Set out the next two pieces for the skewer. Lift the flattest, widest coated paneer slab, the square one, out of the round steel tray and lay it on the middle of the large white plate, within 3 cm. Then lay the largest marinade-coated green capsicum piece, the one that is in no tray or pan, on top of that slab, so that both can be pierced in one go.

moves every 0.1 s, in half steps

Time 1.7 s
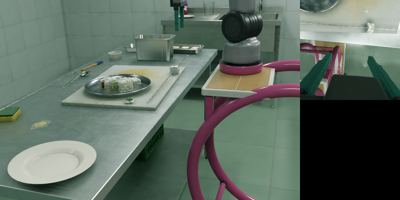C520 R530572702500600500534500594080e580451641

R501498498
R491504496
R475516493501498503500
R451530491499490506500
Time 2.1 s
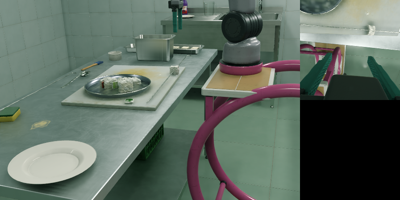C520 R527574702499600500533500595080e578452642

R432542490500482511500
R421552487502476516500
R415554484503470519500
R412556485502468521500
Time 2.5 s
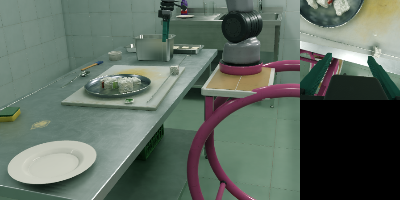C520 R510586700489599499514503599080e569454651

R412558485500468520500
R417560485500468520500
R417560485502468521500
R420564484501470522500
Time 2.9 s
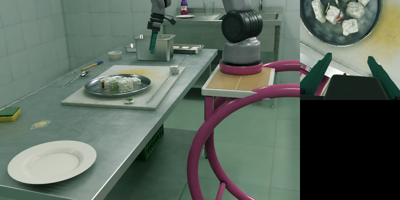C520 R492599697476597495490503599080e558460664

R424568484501470522500
R434566486501474518500
R446562489501480513500
R461550489500488509500
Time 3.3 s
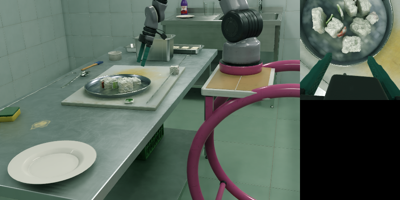C520 R479612695467594490474501597080e551471681

R477538492
R487520494
R496508498
hold
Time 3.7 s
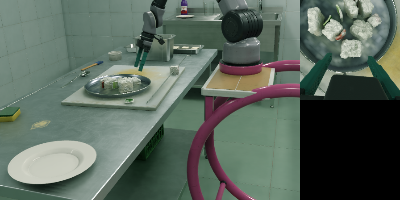C520 R476618694466593490472501596080e548476686

hold
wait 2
R502496496
R502494495
hold
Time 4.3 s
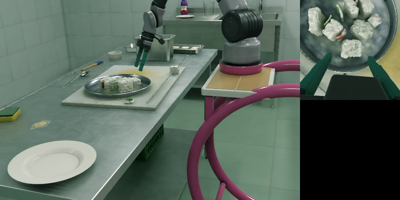C520 R476617694466593490472501596080e548476686

hold
hold
R495512496
R491530496
R485548495
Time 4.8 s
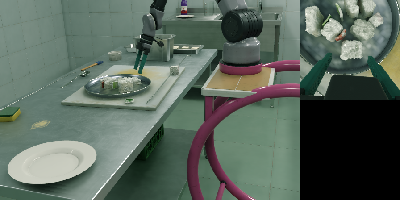C520 R475622693466593490473501596080e546478687

R481556494502498501500
R482554492
R485542493
R490528493
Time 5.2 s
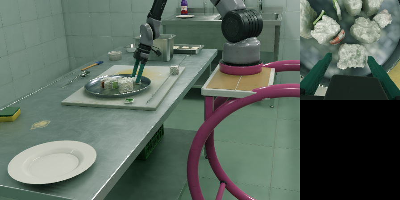C520 R471633692466593490472500596080e539487693

R494518495
R497508497
hold
hold
R501496498500500500476
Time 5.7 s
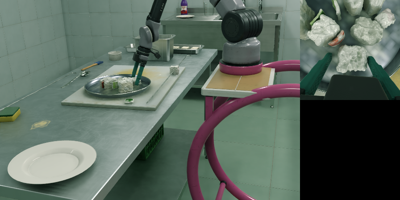C520 R470635692466593490472500596080e537489694

hold
hold
hold
hold
hold
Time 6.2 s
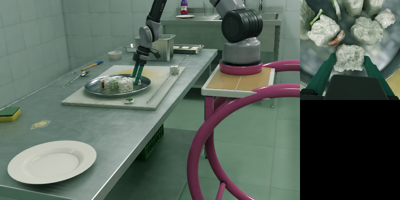C520 R470635692466593490472500596061e537489694

R501494498
R501478498
R502460496500500500495
R502438496
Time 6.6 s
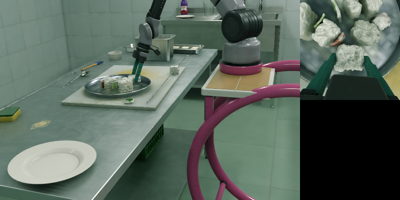C520 R470631692466593490472500596060e538486692

R501424498
R502426496
R502440496
R501466498
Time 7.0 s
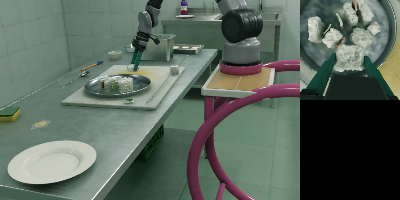C520 R470617692466593490472500596060e544476683

hold
hold
hold
R496492479
R489490456
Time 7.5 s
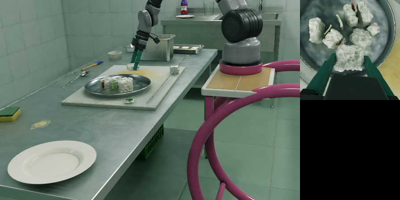C520 R470616692466593490472500596060e544475682

R482486428
R475486408
R472486396500502500500
R470490390
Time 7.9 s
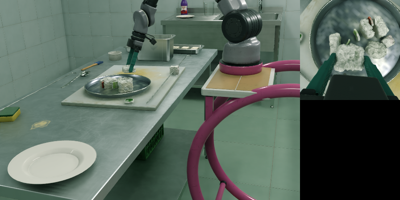C520 R465613673466593490472500596060e539472671

R470494390500502500500
R470498390500502500500
R472498391500504500500
R472498391
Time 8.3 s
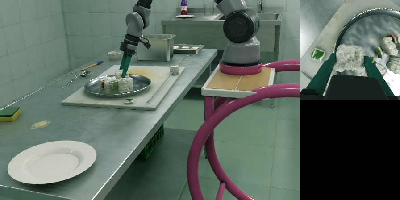C520 R458613651466594490474501597060e531471655

R470498390502502501500
R469498392502502501500
R470498390499504502500
R471500393
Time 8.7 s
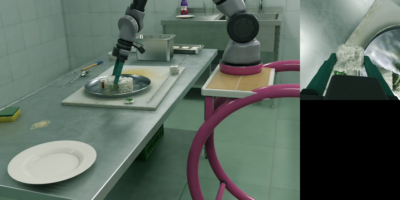C520 R452613628465593491476500597060e525471636

R472500391500502500500
R472500391500502500500
R470498390502504501500e496518386
R471498393e500522386
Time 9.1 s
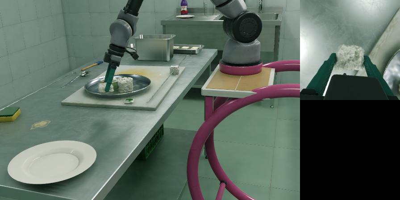C520 R445614605465593492478500598060e523474614

R472498391500502500500e504526392
R471498393499502502500
R469498392499504502500
R471500393
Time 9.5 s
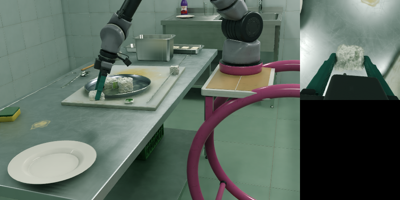C520 R438614582465593493480500598060e524481592

R471500393
R471498393499502502500
R471498393499504502500
R471498393
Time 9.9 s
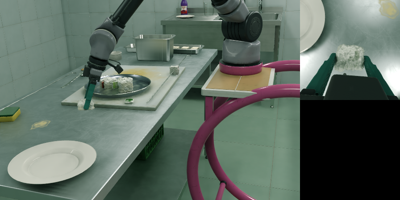C520 R432614559465593493482500598060e526490575

R471498393500502500500
R470498395500502500500
R471500393499502502500
R471500393499502502500e504572438
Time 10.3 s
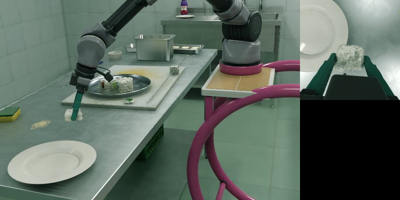C520 R426615539465594494484500599060e526502561

R473502394499502502500e498578445
R473506394499502502500
R470518399
R473534403
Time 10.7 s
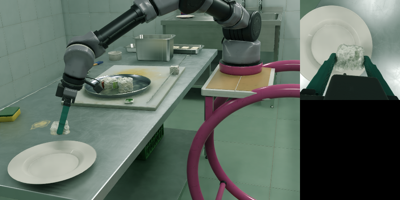C520 R419617514465593495486500599060e525520551

R479556420
R485570441
R490572467
R496560485
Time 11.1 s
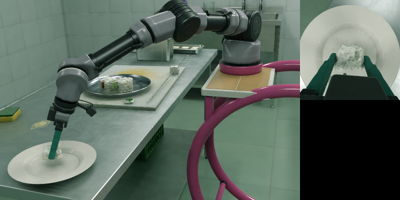C520 R415631501465593495486500599060e519541548

R500542496
R502526501
R503512503500500500500
hold
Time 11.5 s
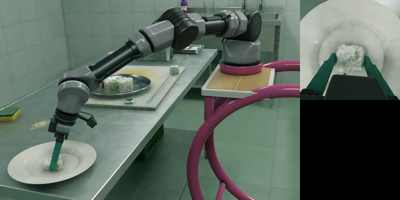C520 R415638500464593495486500599060e518546548

R502496501
hold
R502496501500500500513
hold
hold
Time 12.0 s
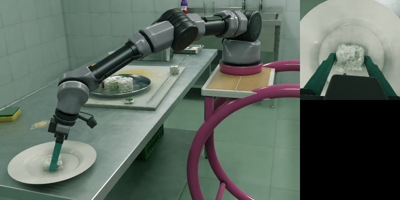C520 R415639500465593495486500599073e517547548

hold
R504494502
R510476502
R518456504
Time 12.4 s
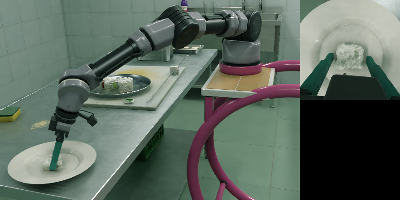C520 R415637500465593495486500599073e518545548

R530430511
R541414525
R550418551500502500500e554386498
R554440576
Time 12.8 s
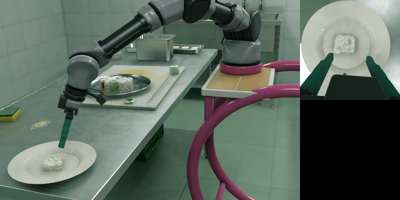C520 R424621508464593495486500599073e527524547

R552466595501504498500
R550484603501506498489
R549494607502506501500
R548496609502506501500
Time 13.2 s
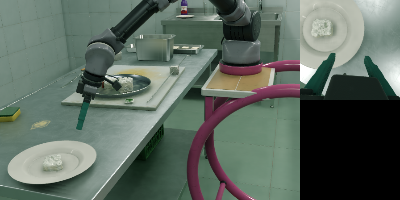C520 R435618529464593496489500599062e534504553

R546498608501506498500
R545498610501506498500
R546498608501506498500e506446546
R546496608500506500500
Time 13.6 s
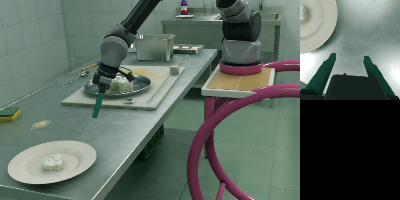C520 R444618552464593497494500600062e535491563

R546498608500508500500
R546498608501508498500
R547498606503506499500
R546498608502506501500
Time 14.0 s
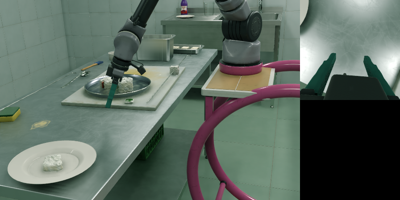C520 R454618575464593499498500600062e534481577

R547498606500506500500
R547498606501506498500
R547498606501506498500
R547498606500506500500
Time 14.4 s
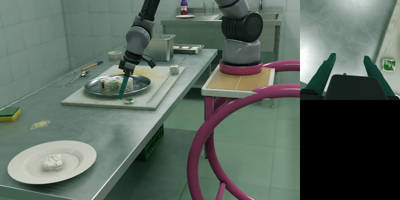C520 R463618597464593501503500600062e532473596

R546498608500506500500
R545498605500506500500
R541498595
R537498580
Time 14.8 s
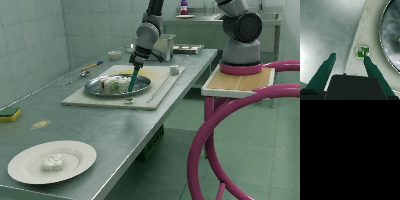C520 R472617618464593502506500600062e531468617

R529498559
R519500541
R508498521
R504498506
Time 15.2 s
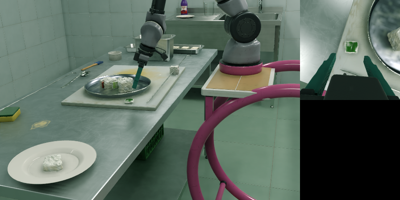C520 R475618626464593502506500600062e531467627

hold
hold
R501498498500502500500
hold
R498506499500500500500
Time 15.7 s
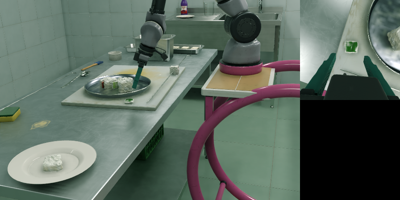C520 R475618626464593502507500600062e532467626

R493522501500498500500
R486540502500496500500
R479556502500496500500
R477560498500496500500
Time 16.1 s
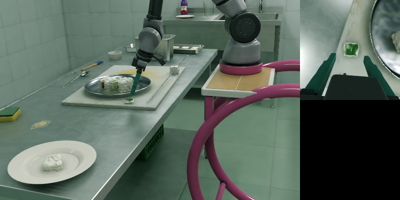C520 R473624626464593502505500600062e523473629

R481554498
R485538500
R491526500
R494512499
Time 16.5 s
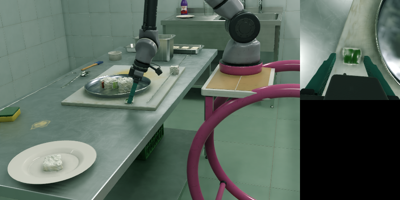C520 R468635626464593501504500600062e513481631

hold
R503498499
R503498499500500500477
hold
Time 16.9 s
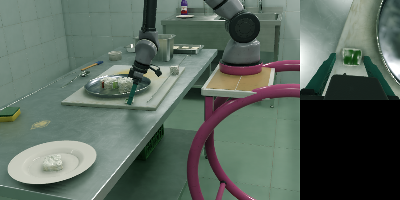C520 R468636626464593501504500600062e513482631

hold
hold
R503496499
R503484499
